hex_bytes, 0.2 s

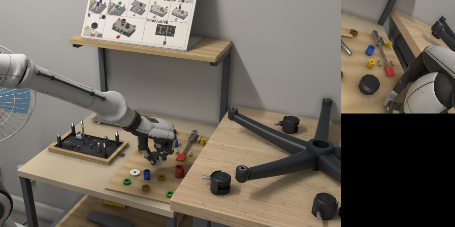R -34 727 1162, 10 99 11, 87 -14 47, 8, tips 22 45 177, 22 85 178, 10 64 89, -14 60 80, -31 59 72. Base. Camera 785, 0 44 90, 100 -1 0

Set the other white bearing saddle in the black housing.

8CB7767A582C8346D4FFF800800800800800800800800800800800800800800800800800800
